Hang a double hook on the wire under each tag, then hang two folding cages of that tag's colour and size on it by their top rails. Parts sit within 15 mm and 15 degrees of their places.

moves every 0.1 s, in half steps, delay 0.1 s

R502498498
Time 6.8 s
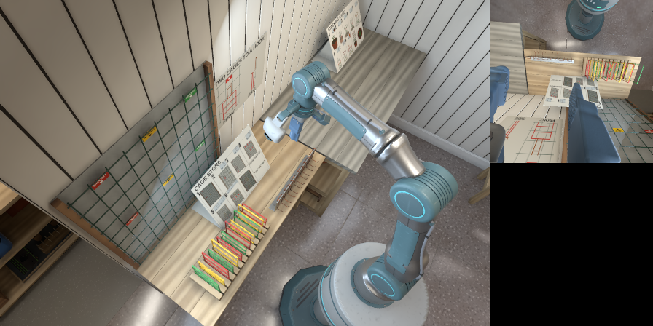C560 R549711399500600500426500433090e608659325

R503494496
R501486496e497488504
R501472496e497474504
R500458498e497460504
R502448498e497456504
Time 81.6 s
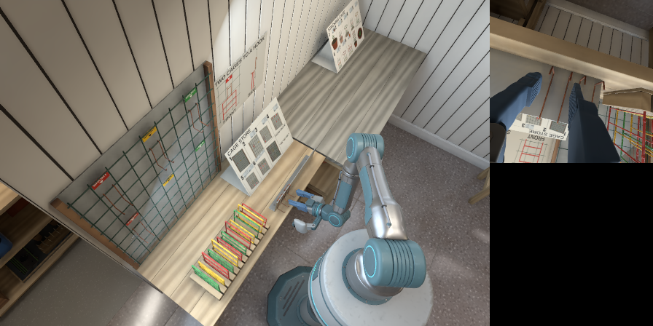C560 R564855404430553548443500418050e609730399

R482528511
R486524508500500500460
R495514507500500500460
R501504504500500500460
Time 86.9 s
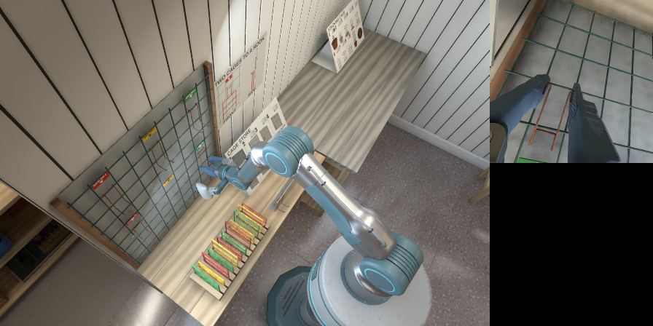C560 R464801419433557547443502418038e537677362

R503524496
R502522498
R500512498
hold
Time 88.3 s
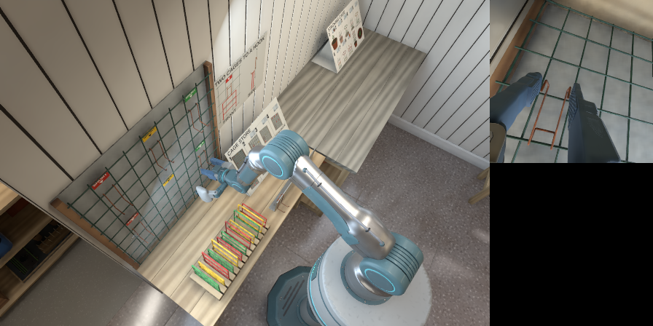C560 R464805418433557548443502418050e535681362

hold
R523496484
R545496468
R565496455
R574498451
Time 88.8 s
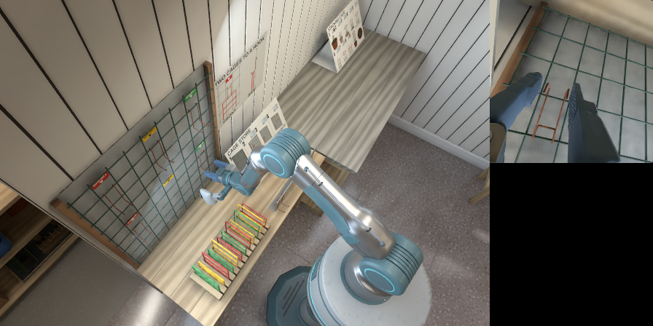C560 R471805413433557548443502418050e537678362

R586502453
R595506459
R603508470
R608510475502500502500
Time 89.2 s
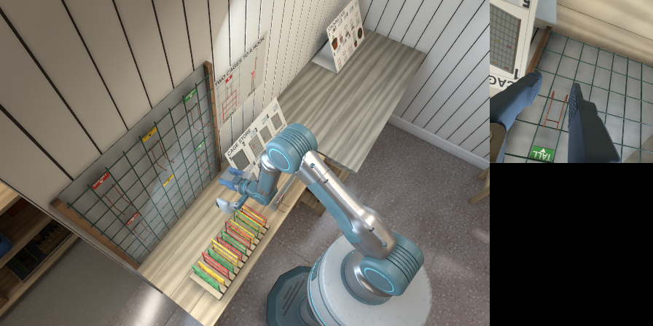C560 R490806405433557548443502418050e541675366

R610512478
R612514478501500504500
R610514480
R612516478
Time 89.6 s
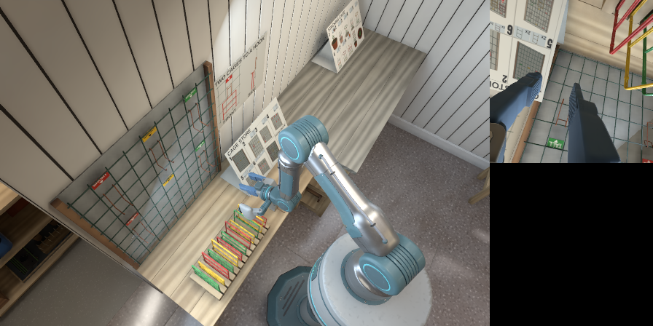C560 R512809401432555548443501418050e552679376

R610518478500500502500
R608524477
R604536478502500502500
R598546477502500502500
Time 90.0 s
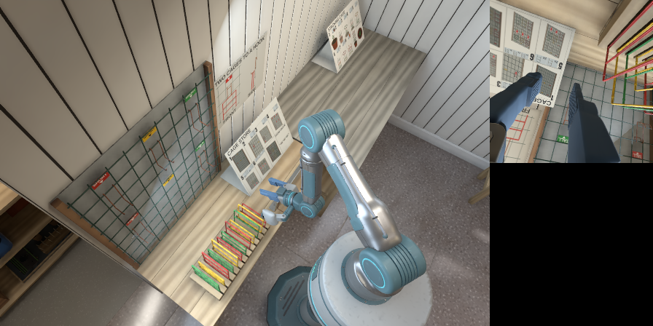C560 R534814397431554548443501418050e569688389

R590560476
R581570478500500502500
R569584478500500502500
R559590480
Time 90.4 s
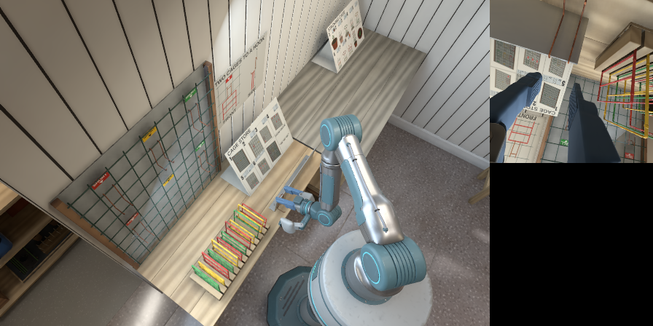C560 R550829393430553548443500418050e589708398

R544594482
R533590486500500500500
R523576488
R514556490
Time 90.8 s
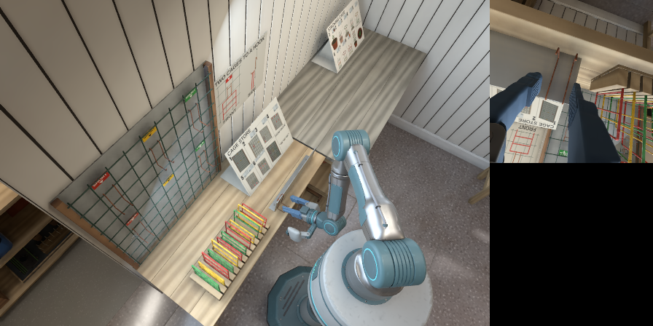C560 R558847390430552548444500417050e601728399

R507528495
R502508498
hold
hold
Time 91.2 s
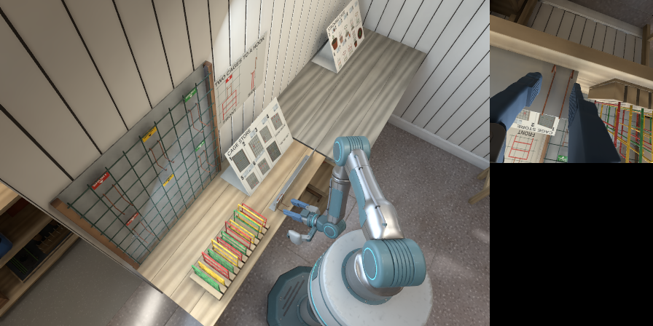C560 R559851390430553548443500418050e602731398

R489512504
R477526512
R473534515
R477530514
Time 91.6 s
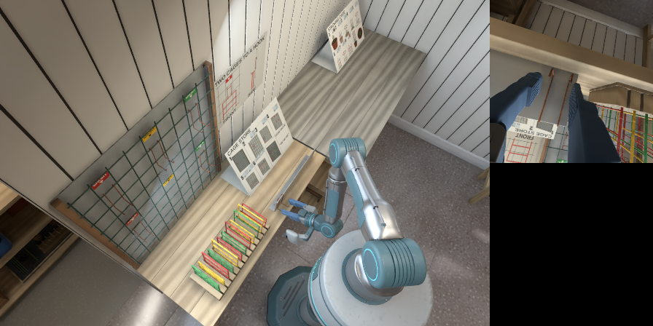C560 R555856392430553548444500417050e597734397

R484528509
R486524508500500500460
R495514507500500500460
R501504504500500500460
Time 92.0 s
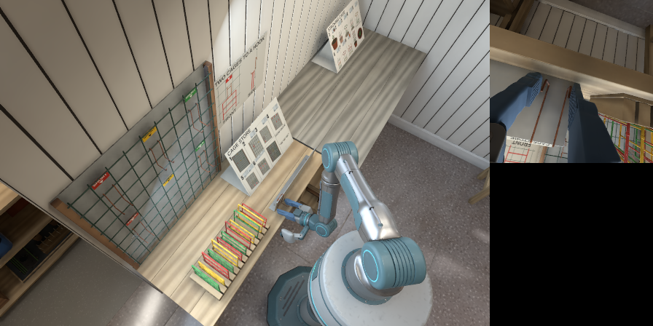C560 R552861395430553548444500417038e593738396

R504496503500500500461
hold
hold
R501498496
